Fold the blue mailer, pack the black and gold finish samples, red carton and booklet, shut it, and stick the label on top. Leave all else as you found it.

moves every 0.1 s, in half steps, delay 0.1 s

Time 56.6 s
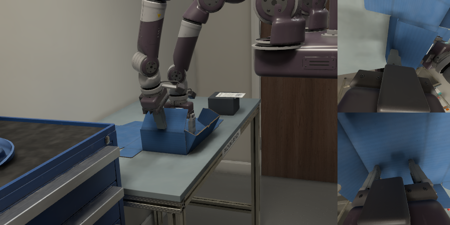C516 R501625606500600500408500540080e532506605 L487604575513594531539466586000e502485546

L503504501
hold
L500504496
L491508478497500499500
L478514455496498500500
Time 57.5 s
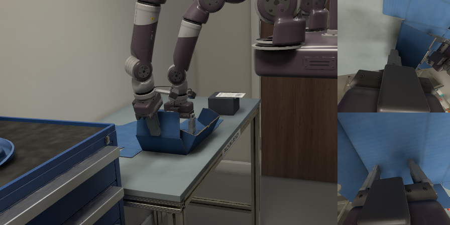C516 R501625606500600500408500540080e532506606 L479608562512595527538470588000e497489538

L415520495478500509500
L412522507476500510500
L415536522475500512500
L425552533475500512500
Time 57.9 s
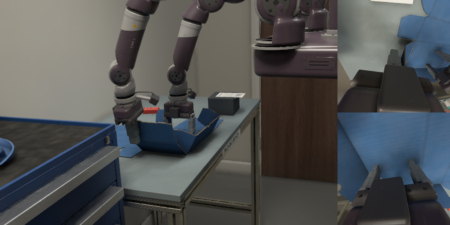C516 R501625606500600500408500540080e532506606 L461613561506599512539486591000e493499544

L449560527480500510500
L473556518488500508500
L488542508
L496526502
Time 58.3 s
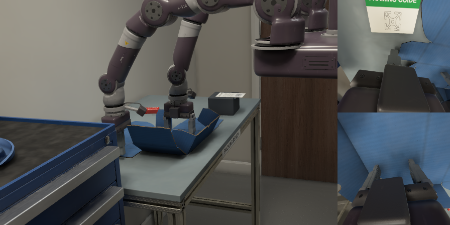C516 R501625606500600500408500540080e532506605 L452625567501600500540499592000e493515549

L497512499
hold
hold
R504520500 L504502509
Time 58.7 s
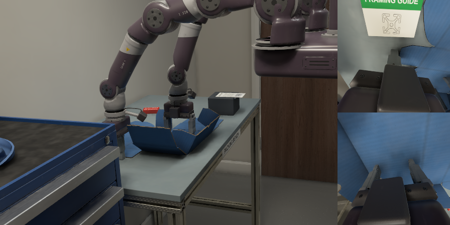C516 R501625606500600500408500540080e532506606 L452627567500600500540500592000e493516549

R504518500 L511500517
L512500519
L508500516
L509496513
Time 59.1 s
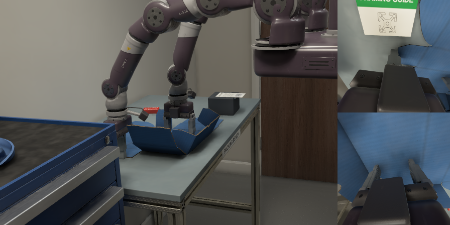C516 R501625606500600500408500540080e532506606 L453627569499600500540500592000e494516551

L509492509
L508486507
L509478509
L511472513
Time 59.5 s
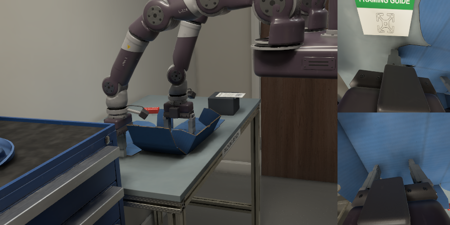C516 R501625606500600500408500540081e532505606 L453624570499600500540501592000e494512552

L512468516
L515464522
L518464527
L522474536
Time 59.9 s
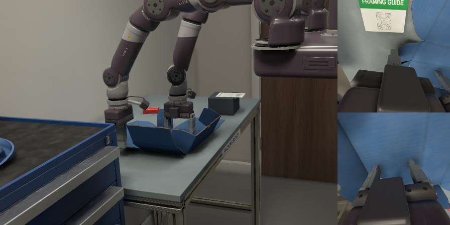C516 R501625606500600500408500540081e532506606 L454616573499600500540501592000e496504554

L526486543
L530496557
L529498564
L526500563507500496500
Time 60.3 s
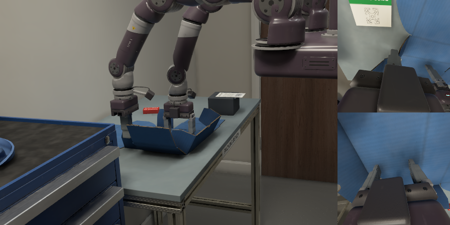C516 R501625606500600500408500540080e532506606 L459613583500600500540500592000e499502560

L526510558514500493500
L522524549519500493500
L516536541519500493500
L512540530517500494500
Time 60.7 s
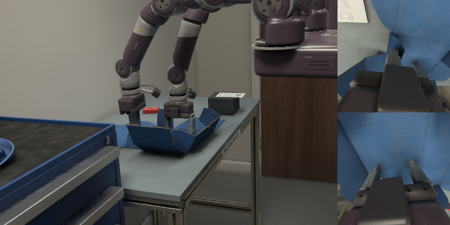C516 R501625606500600500408500540080e532506606 L464616594504599509540490591000e501508563

L507536519515500495500
L502522508
hold
L500500500
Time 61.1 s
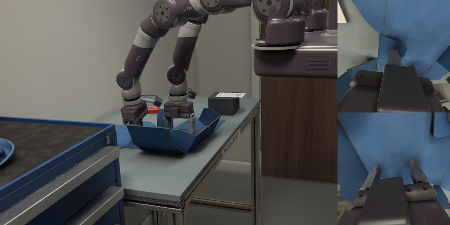C516 R501625606500600500408500540080e532506606 L466622598507598517540481590000e500514562

hold
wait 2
L499500498
L497500499
hold
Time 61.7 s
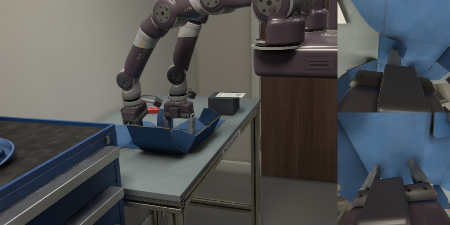C516 R501625606500600500408500540080e532506606 L466622598507598517540481590000e500514562

hold
hold
hold
L493478490496502502500
L487454478491504504500
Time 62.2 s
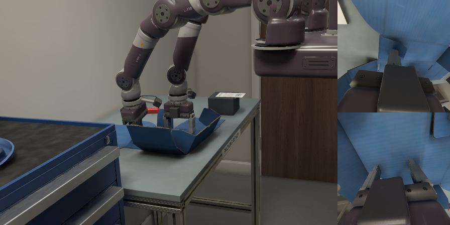C516 R501625606500600500408500540080e532506606 L465622598507598517540482590000e500512562

L480436463485502505500
R504512500 L478426451481504507540
R506484499 L491428444482514509500
R504448500501500502500 L512438443484526508500
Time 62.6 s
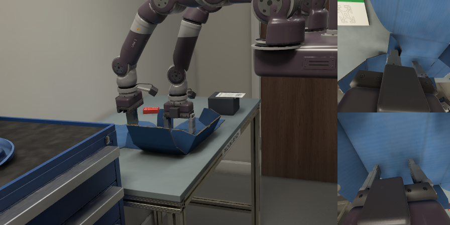C516 R501625606500600500408500540081e532504605 L461608589502600507544493590018e500497560

R501406502 L549454449489548505500
R500392509500500500510 L584468459495568503500
R490412534500502500500 L600476468497578499500
R477442562 L600484477498578496540
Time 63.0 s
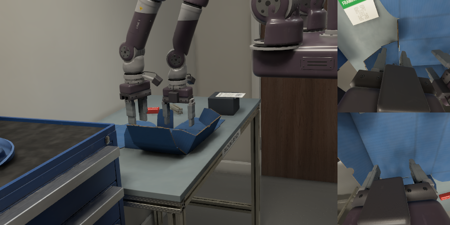C516 R500606608499600500408499540091e535487607 L472599579499600501575500566040e506481558

R466474590 L598492492499578494540
R458496610500504500500 L602498508499578489531
R456506615 L604506525499578485500
R460510609 L604510536499578485500
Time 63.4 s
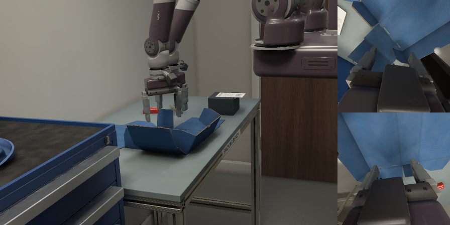C516 R492602628500600499409500542091e535491621 L493598579504600499599496513092e514476563

R474534578503502501500 L604516538499576485500
R485560543 L594528536499568485500
R495568516 L562562521501544488500
R499562503 L527594509501518493500
